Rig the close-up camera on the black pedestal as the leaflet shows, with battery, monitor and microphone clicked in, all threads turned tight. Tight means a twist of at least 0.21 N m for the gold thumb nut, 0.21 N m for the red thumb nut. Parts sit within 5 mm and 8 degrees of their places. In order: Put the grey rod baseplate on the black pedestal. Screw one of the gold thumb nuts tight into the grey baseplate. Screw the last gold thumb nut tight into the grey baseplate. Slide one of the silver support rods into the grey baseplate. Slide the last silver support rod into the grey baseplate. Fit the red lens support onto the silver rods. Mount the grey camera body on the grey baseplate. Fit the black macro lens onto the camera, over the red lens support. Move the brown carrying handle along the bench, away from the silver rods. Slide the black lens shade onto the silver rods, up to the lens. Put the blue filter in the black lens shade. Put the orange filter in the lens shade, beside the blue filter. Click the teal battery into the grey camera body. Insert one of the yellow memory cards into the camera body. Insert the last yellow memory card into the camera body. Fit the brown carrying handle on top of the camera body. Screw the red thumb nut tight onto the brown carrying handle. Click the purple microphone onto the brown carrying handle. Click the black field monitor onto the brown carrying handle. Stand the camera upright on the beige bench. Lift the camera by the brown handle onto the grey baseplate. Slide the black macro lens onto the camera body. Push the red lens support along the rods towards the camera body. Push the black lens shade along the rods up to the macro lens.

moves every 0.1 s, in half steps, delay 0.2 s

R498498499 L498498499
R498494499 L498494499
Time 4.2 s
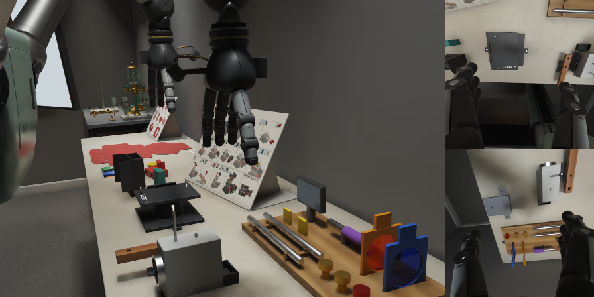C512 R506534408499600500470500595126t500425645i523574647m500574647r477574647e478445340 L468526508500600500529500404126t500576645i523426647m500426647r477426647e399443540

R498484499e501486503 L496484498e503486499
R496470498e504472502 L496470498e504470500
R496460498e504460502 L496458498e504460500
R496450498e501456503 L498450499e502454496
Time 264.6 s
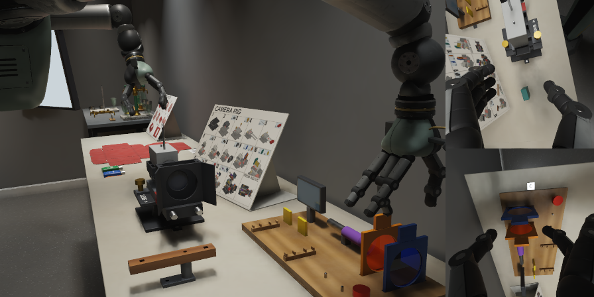C512 R580564416499600501406500466075t500453645i523601631m500545646r477603629e519467382 L444533570526587459403523488079t500549645i523452647m500452647r477452647e353462582

hold
hold
hold
L500498497
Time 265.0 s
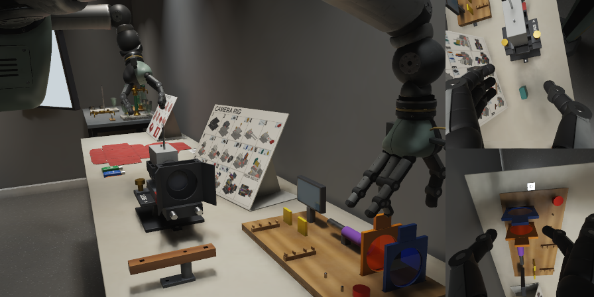C512 R580564416499600501406500466075t500453645i523601631m500545646r477603629e519467381 L443533570525588459403522487079t500549645i523452647m500452647r477452647e353462582

R497496497
hold
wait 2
R497504500t500502500i500502498m500496500
R497508500t500506500m500493500
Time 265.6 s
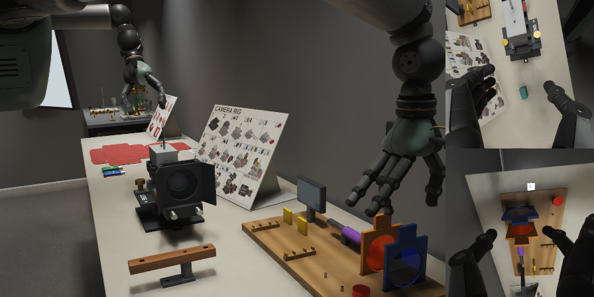C512 R580564416499600501406500466075t500453645i523601631m500545646r477603629e519466381 L444533570525588459403522487079t500549645i523452647m500452647r477452647e354462582

R497516500t500509500m500490500
R497526500t500510500m500489500
R496532499t500511500m500488500
R496534499t500512500m500488500
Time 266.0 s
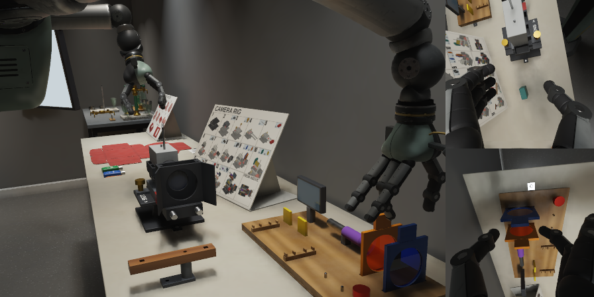C512 R580567416499600501406500466059t500460645i523600631m500536646r477603629e519469382 L444533570525588459403522487079t500549645i523452647m500452647r477452647e354462582

R497526500498500499500t500512500m500488500
R496516499t500512500m500488500
R498506499t500512499m500495500
Rt500502499m500499499
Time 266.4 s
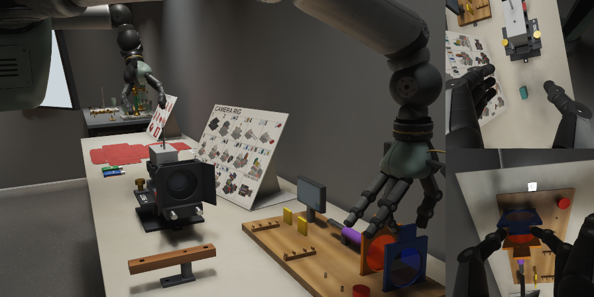C512 R580573416500600500406500466034t500472645i523600631m500523647r477603629e519472384 L444533570525588459403522487079t500549645i523452647m500452647r477452647e354462582

Rt500517494i500500499m500474489r500498502
Rt500531485i500498502m500452471r500495504
Rt500542475i500495504m500443454r500493506
Ri500494504m500444456r500494505
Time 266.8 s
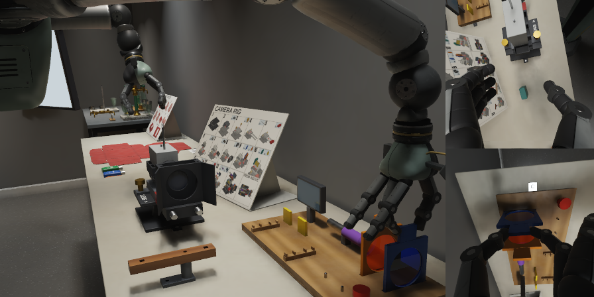C512 R580574416500600500406500466029t500475645i523598634m500522646r477599632e519472384 L444533570525588459403522487079t500549645i523452647m500452647r477452647e354462582

Ri500494505m500444455r500494505
Ri500493505r500494505
Rt500540477i500493504r500494504
hold
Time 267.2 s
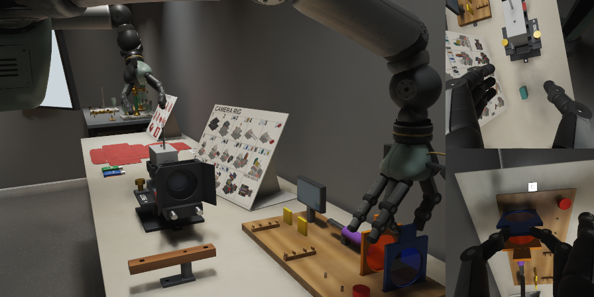C512 R580574416499600500406500466028t500476644i523592638m500522646r477594637e519472384 L444533570525588459403522487079t500549645i523452647m500452647r477452647e354462582

Ri500496502r500496502
R497494497i500494503r500495503
R497486497i500494503r500494503
R498474499i500494503r500494503
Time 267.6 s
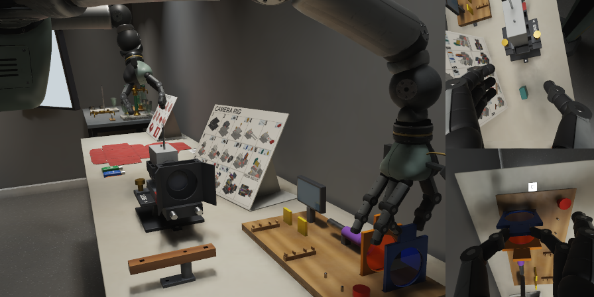C512 R580573416500600500406500466028t500476644i523583643m500522646r477587641e519472384 L444533570525588459403522487079t500549645i523452647m500452647r477452647e354462582

R496464499
R487454499i500497501r500495502e498470490
R474450499
R454452497499500502500
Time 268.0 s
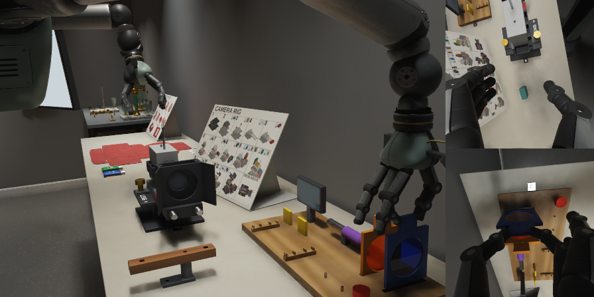C512 R579567416500600500406500466028t500476644i523579645m500522646r477581643e519467381 L444533570525588459403522487079t500549645i523452647m500452647r477452647e354462582

R433458497496500502500
R412464500493500502500
R397468506495500503500e483472456
R391468516496500505500e485466471 L498500499
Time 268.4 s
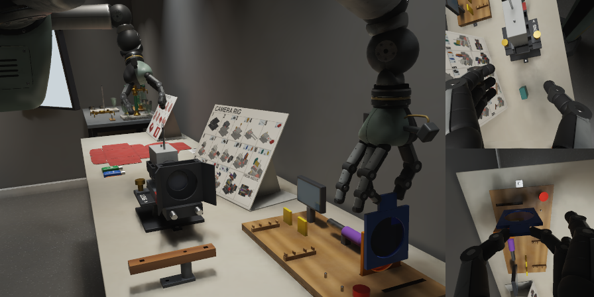C512 R565557416499600497406499466028t500476644i523577645m500522646r477579644e516461370 L444533570525588459403522487079t500549645i523452647m500452647r477452647e354462582

R388466527496500505500e488462484
R395464541496500505500e495464503
R402462555498500506500e502468523
R407460564499500507500e502454537
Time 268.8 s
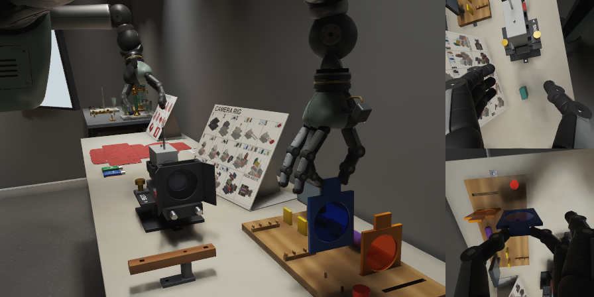C512 R542550422498600495406496466028t500476644i523577645m500522646r477579644e513453365 L444533570525588459403522487079t500549645i523452647m500452647r477452647e354462582

R408458569e503456545
R407454570500500506500e501450554
R407456570501500508500e500452558
R408456571501500508500e500460561
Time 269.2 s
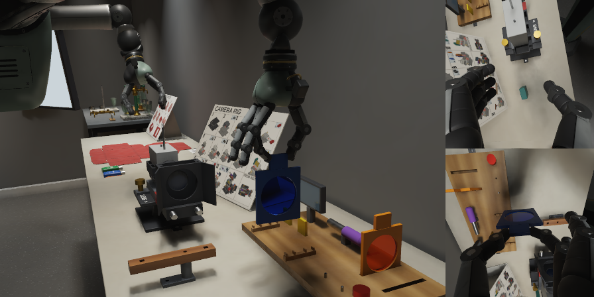C512 R522541436494600494406492466028t500476644i523577645m500522646r477579644e513444373 L444533570525588459403522487079t500549645i523452647m500452647r477452647e354462582

R410458570502500507500e500472561
R410456573502500507500e496466565
R413458573502500507500e487454573
R416458578500500506500e484458579
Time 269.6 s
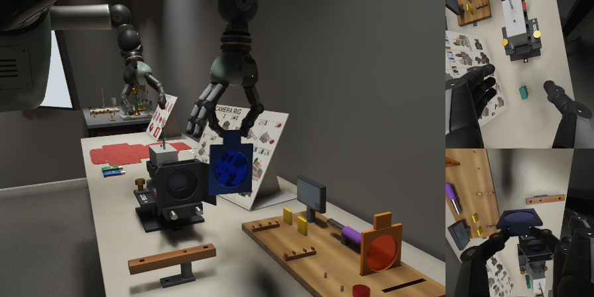C512 R502532452490599494407488466028t500476644i523577645m500522646r477579644e512435386 L444533570525588459403522487079t500549645i523452647m500452647r477452647e354462582

R423462582500500506500e486474583
R435466587e486484586
R442470590502500504500e483486586
R454478580502500504500e481492576
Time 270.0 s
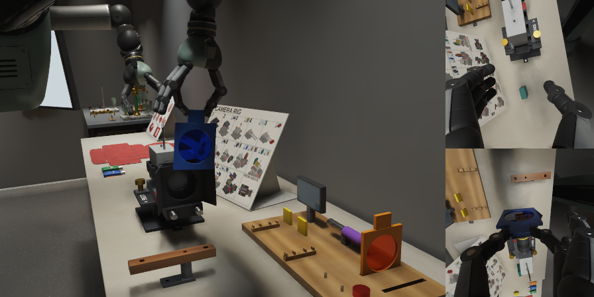C512 R486524471487599494407485466028t500476644i523577645m500522646r477579644e508428405 L444533571525588459403522487079t500549645i523452647m500452647r477452647e354462582

R466486560
R477494541 L500496494
R486502522502500501500
R493508508
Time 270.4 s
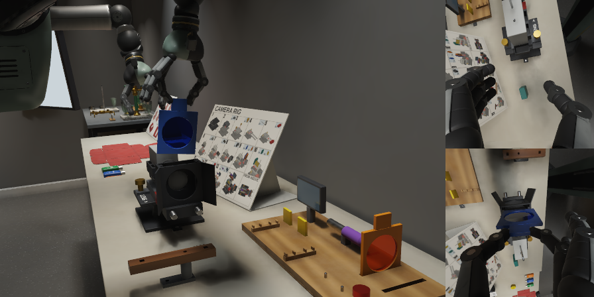C512 R478520486485599494407484466028t500476644i523577645m500522646r477579644e504427419 L444533571525588459403522487079t500549645i523452647m500452647r477452647e354462582

R498508499
R500506497
hold
hold
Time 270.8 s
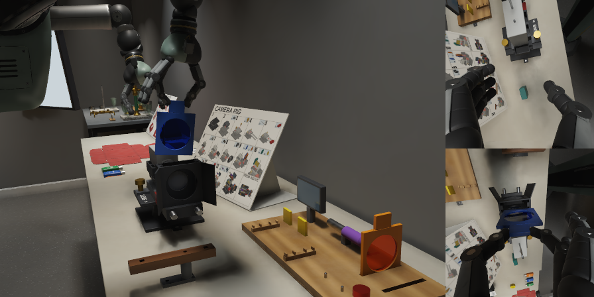C512 R477522487484599494407483466028t500476644i523577645m500522646r477579644e505428420 L444533570525588459403522487079t500549645i523452647m500452647r477452647e354462582

R498500496
hold
hold
R500498497
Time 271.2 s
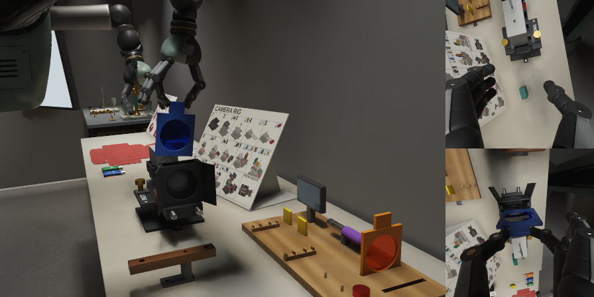C512 R477523487484599494407483466028t500476644i523577645m500522646r477579644e505428420 L444533570525588459403522487079t500549645i523452647m500452647r477452647e354462582

hold
R498500496m500443454r500499501
R500506494502500501500
R501510496
R501510496500498503500
R500510494
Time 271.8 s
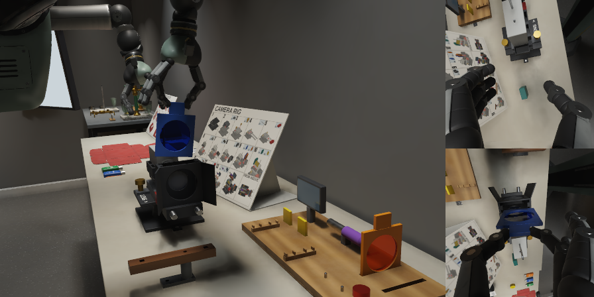C512 R477524487484599495407483466028t500476644i523577645m500522646r477578645e506429420 L444533570525588459403522487079t500549645i523452647m500452647r477452647e354462582

R500508494
R500506497
R499504502
R499502502
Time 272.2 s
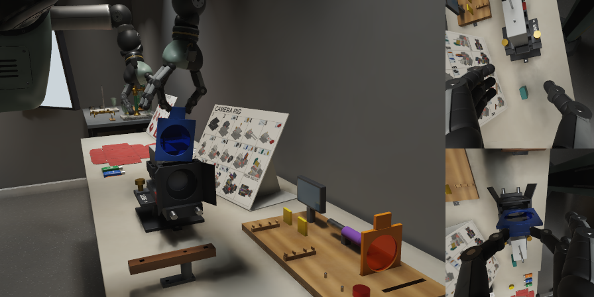C512 R477526487483598494408482465028t500476644i523577645m500522646r477578645e506431420 L444533570525588459403522487079t500549645i523452647m500452647r477452647e354462582

R500500503
R504500501
R508500499
R508498499
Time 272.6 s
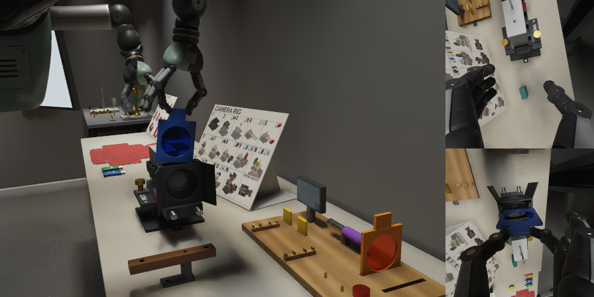C512 R478527488483598494408482465028t500476644i523577645m500522646r477578645e506431422 L444533570525588459403522487079t500549645i523452647m500452647r477452647e354462582

R504498498501500498500
R495500496502500494500
R488502492504500490500
R485502492504500490500
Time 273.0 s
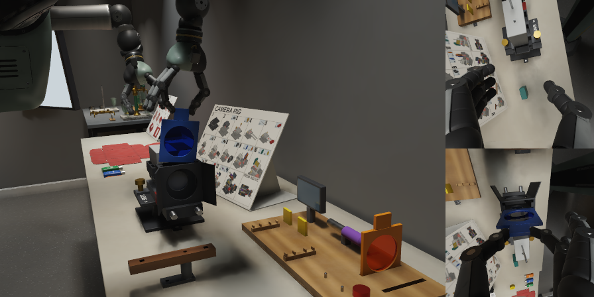C512 R479527488484599495408483465028t500476644i523577645m500522646r477578645e506431422 L444533570525588459403522487079t500549645i523452647m500452647r477452647e354462582

R487500494504500490500
R490502494504500490500
R488502492505500491500
R488502492505500491500
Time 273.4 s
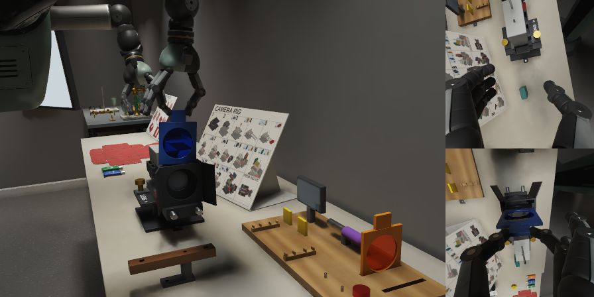C512 R477528488491600497407491465028t500476644i523577645m500522646r477578645e505430422 L444533570525588459403522487079t500549645i523452647m500452647r477452647e354462582

R491504492504500493500
R495506493
hold
hold
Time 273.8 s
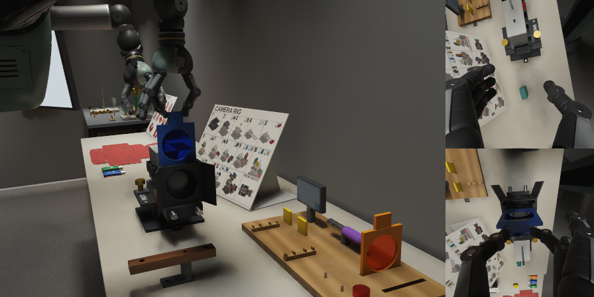C512 R475529487497600500406497465028t500476644i523577645m500522646r477578645e505429423 L444533570525588459403522487079t500549645i523452647m500452647r477452647e354462582

R498500496
hold
hold
hold
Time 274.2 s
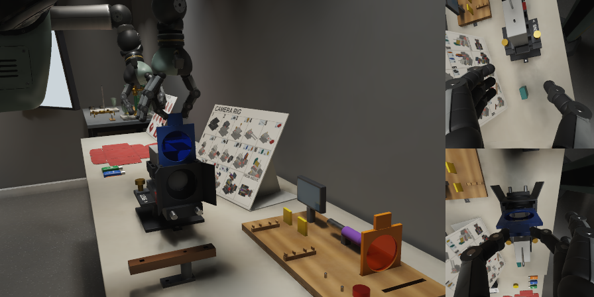C512 R475529486497600500406497465028t500476644i523577645m500522646r477578645e505430423 L444533570525588459403522487079t500549645i523452647m500452647r477452647e354462582

R500498497
R501498496
hold
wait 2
R498506496
